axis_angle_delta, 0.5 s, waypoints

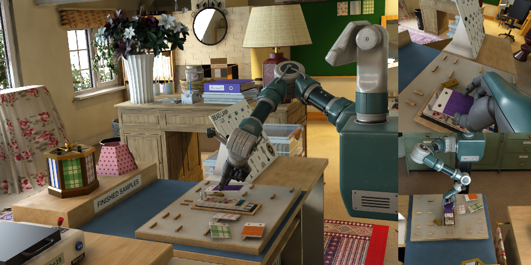R 508 -154 99, 45 1 -89, 0 -100 -1, 22, tips 15 24 125, 16 77 125, 6 45 63, -10 43 56, -22 42 51. Camera -44 1227 597, 40 -89 -21, -91 -40 -6

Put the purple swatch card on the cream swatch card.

position: 1.0 0.2 -0.1; rotation: -0.01 -0.99 -0.15 2.3; gripper: 0.7; thumb: 0.0 0.8 -0.2; index: 0.0 -0.8 -0.1; middle: 0.0 0.0 0.0; ring: 0.0 0.0 0.0; little: 0.0 0.0 0.0
